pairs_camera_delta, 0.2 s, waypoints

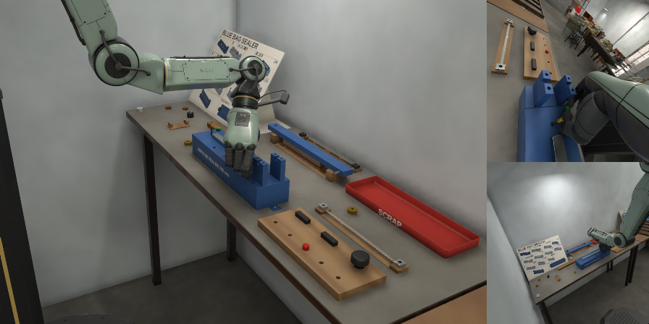R 6 32 1321, -4 91 41, -15 40 -90, 1, tips 22 40 128, 25 68 130, 9 53 81, -13 50 72. Base. Camera 671, 2 -90 -43

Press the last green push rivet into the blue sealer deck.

position x=-1 y=+2 z=+1 rotation rx=+0.0 ry=-0.1 rz=+0.1 grip=-1 thumb thumb_x=+0 thumb_y=+4 thumb_z=-1 index index_x=+0 index_y=-2 index_z=+0 middle middle_x=+0 middle_y=+0 middle_z=-3 ring ring_x=+0 ring_y=+1 ring_z=-2 | base forward=+0 left=+0 turn_left=+0.0
